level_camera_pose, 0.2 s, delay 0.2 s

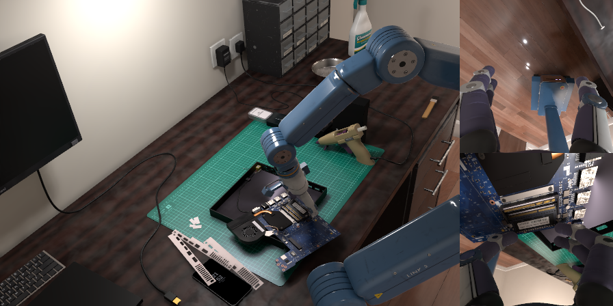R 107 908 928, 27 95 16, -41 -4 91, 54, tips 0 -37 133, 12 35 135, -12 35 135. L 92 828 417, 0 100 0, -14 0 99, 126, tips 0 75 145, 12 -74 147, -12 -74 147. Camera 958, -6 61 79, 100 10 0
R527727482527595516459496591054t500500500i500500500m500500500 L523707354500600500486500599126t500500500i500500500m500500500

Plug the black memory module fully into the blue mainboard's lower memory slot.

R526727482526595518459494591059t500498503i500503504m500503503
